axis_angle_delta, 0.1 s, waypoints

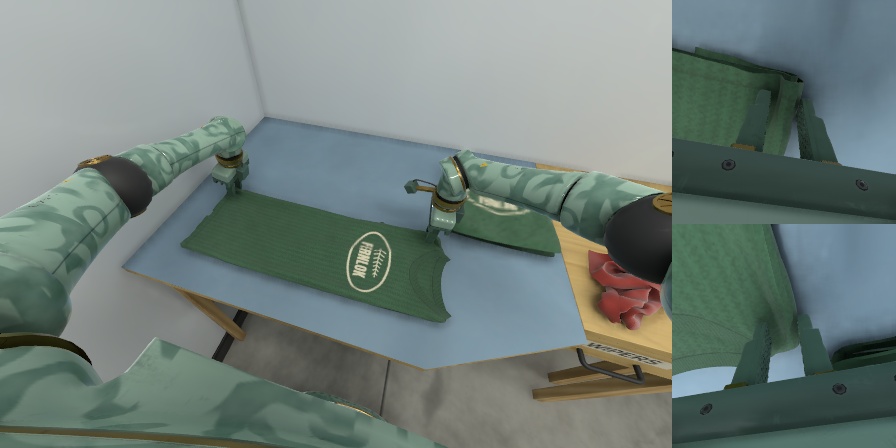R 579 -103 848, 0 -1 -100, 100 0 0, 26. L 579 490 846, 3 24 -97, 100 -1 3, 26. Base. Head 17 52. Camera 133 23 1382, 59 18 -78, 30 -96 0

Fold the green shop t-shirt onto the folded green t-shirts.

right position: 0.1 0.0 1.2; rotation: 0.02 -0.99 -0.14 0.4
left position: 0.0 0.0 1.2; rotation: 0.42 -0.89 -0.17 0.4
base: 0.0 0.0 0.0
head: 0.0 -0.6
